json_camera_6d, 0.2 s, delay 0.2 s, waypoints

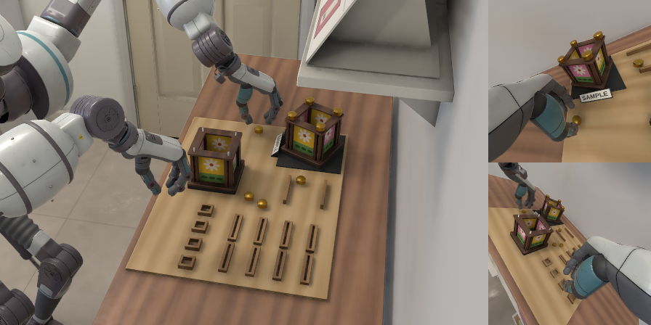R -176 51 1452, 0 77 63, 97 -17 20, 11, tips 21 42 153, 33 74 154, 9 74 154. L 40 -127 1852, 2 79 61, -98 13 -14, 34, tips 21 -31 153, 33 -85 154, 9 -85 154. Base. Camera 1114, 0 -78 -62
{"right": {"position": [-0.176, 0.051, 1.452], "rotation": [-0.261, -0.612, 0.747, 0.965, -0.165, 0.202], "gripper": 0.011, "thumb": [0.021, 0.042, 0.153], "index": [0.033, 0.074, 0.154], "middle": [0.009, 0.074, 0.154]}, "left": {"position": [0.040, -0.127, 1.852], "rotation": [0.191, 0.595, -0.781, -0.981, 0.132, -0.139], "gripper": 0.034, "thumb": [0.021, -0.031, 0.153], "index": [0.033, -0.085, 0.154], "middle": [0.009, -0.085, 0.154]}, "base": [0.000, 0.000, 0.000]}

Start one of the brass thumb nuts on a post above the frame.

{"right": {"position": [-0.176, 0.052, 1.452], "rotation": [-0.251, -0.614, 0.748, 0.968, -0.162, 0.192], "gripper": 0.011, "thumb": [0.021, 0.041, 0.153], "index": [0.033, 0.073, 0.154], "middle": [0.009, 0.073, 0.154]}, "left": {"position": [0.040, -0.121, 1.855], "rotation": [0.225, 0.589, -0.776, -0.974, 0.158, -0.163], "gripper": 0.034, "thumb": [0.021, -0.030, 0.153], "index": [0.033, -0.085, 0.154], "middle": [0.009, -0.086, 0.155]}, "base": [0.000, 0.000, -0.001]}
